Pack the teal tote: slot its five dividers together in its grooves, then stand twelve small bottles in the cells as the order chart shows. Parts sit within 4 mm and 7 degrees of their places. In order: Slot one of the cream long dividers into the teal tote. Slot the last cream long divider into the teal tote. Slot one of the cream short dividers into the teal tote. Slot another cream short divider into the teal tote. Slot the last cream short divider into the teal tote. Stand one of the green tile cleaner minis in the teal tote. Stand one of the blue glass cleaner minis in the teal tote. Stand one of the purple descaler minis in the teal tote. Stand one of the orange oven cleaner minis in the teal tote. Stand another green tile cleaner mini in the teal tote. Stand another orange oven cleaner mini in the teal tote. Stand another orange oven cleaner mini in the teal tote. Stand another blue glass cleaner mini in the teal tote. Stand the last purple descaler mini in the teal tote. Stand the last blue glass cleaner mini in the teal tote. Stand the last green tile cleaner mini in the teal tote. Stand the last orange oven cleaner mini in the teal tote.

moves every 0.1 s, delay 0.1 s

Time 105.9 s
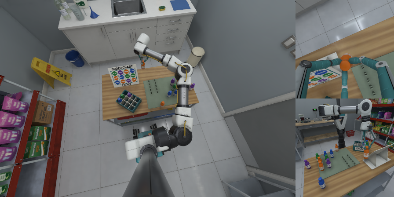C568 R485697425493597523575521437020t500485698i515509699m485508699e560634347

R459478442499491500500
R458484441499491500500e497488497
R457490440499491499500e494489497
R457495439499491499500e491491498
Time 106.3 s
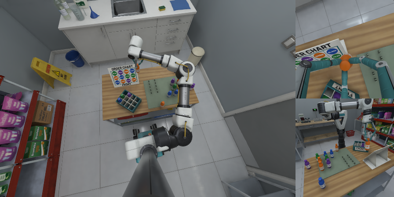C568 R472692406491597522581520445020t500485698i515509699m485508699e559629346

R457499439499491499500e486495500
R457501440499491500500e485496500
R457504440499491500500e482496500
R457507440499491500500
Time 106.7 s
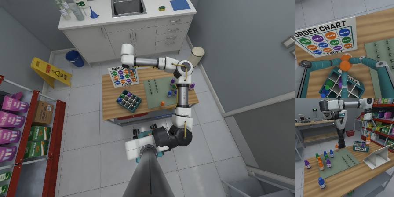C568 R458692387489597520586519453020t500485698i515509699m485508699e554627346

R458512440499491499500
R460518443499492499500
R465525450499494500500
R471530460500496500500
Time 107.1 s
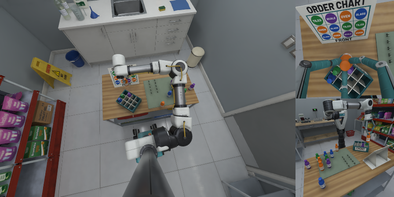C568 R447697371489598519590518460020t500485698i515509699m485508699e548627346

R481530473
R489526484e492510502
R495516492
R498507496
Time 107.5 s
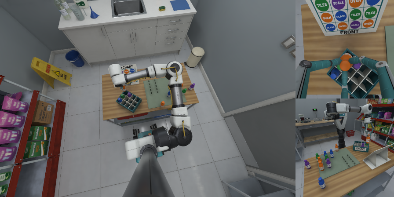C568 R442706362488598519591518463020t500485698i515509699m485508699e542631347

hold
hold
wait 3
R499507498499500499500
R499517498499500498500
